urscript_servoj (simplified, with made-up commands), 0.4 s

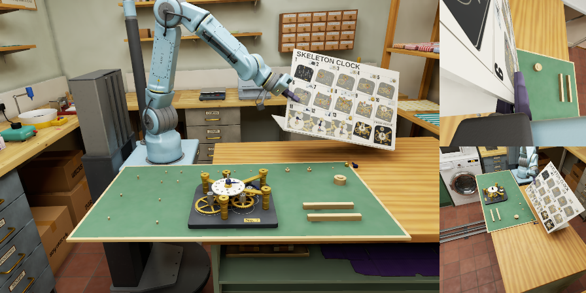R joints 39 12 30 123 30 -10 -65, 576 -111 240, 80 -15 -58, 19 -85 48, 2. Torso joints 523. Base. Camera 364 -1121 482, -6 92 -38, 100 4 -5
servoj([0.6882, 0.2034, 0.5302, 2.1515, 0.5170, -0.1801, -1.1327])
rq_move(247)
set_torso([0.523])
set_base([0.000, 0.000, 0.0000])

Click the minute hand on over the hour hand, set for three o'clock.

servoj([0.3817, 0.3414, 0.3558, 2.3806, 0.5037, -0.8363, -0.6215])
rq_move(255)
set_base([0.000, 0.000, 0.0001])
